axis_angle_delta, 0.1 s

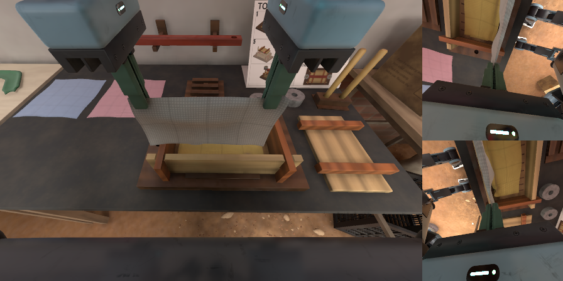R 409 -92 260, 0 0 -100, 100 1 0, 2. L 412 110 258, -1 0 -100, -100 -1 1, 2. Base. Head 0 55. Camera 228 0 406, 57 0 -82, 0 -100 0

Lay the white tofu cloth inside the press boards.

right position: 0.0 0.0 0.0; rotation: -0.78 -0.60 0.16 0.1; gripper: 0.0
left position: 0.0 0.0 0.0; gripper: 0.0
base: -0.1 -1.0 0.1
